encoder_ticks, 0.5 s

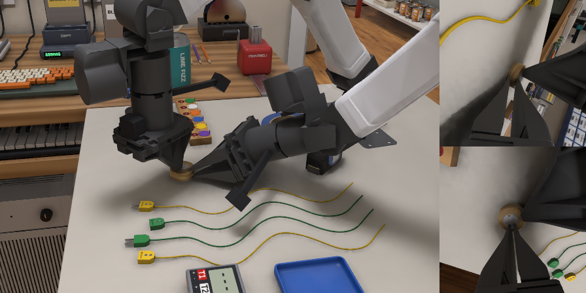R joints 17 39 74 68 91 -19, 439 -202 28, -1 -1 -100, -58 82 -1, 4. L joints 63 45 97 -22 108 -79, 410 -188 16, 64 -60 -47, 36 -31 88, 10. Camera 552 413 413, -25 -83 -50, -96 28 1
2240,2490,2887,2821,3079,1837,4,2769,2560,3155,1793,3276,1149,10

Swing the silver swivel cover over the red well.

2250,2482,2900,2815,3081,1773,3,2768,2560,3155,1793,3276,1149,10
